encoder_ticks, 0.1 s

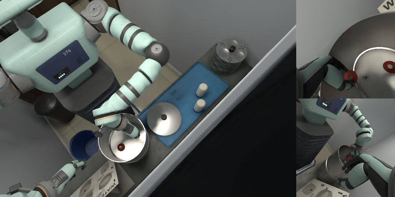R joints 93 77 -85 98 163 -82 -46, 429 -220 378, 0 0 -100, -17 99 0, 24, tips 13 21 104, 18 58 105, 3 58 106. L joints 87 28 -79 101 104 -123 146, 436 16 260, -18 9 -98, -94 -30 14, 16, tips 13 -20 105, 13 -57 105, 5 -38 53. Torso joints 372. Base. Camera 611 15 989, -31 20 -93, 68 73 -7
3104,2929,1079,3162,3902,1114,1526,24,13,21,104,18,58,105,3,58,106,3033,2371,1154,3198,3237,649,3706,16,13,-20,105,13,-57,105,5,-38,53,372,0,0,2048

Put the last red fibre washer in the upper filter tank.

3106,2931,1080,3161,3905,1111,1527,24,13,22,104,18,58,105,3,58,106,2995,2358,1144,3190,3180,670,3697,0,15,-27,104,13,-53,105,5,-38,53,371,0,0,2048
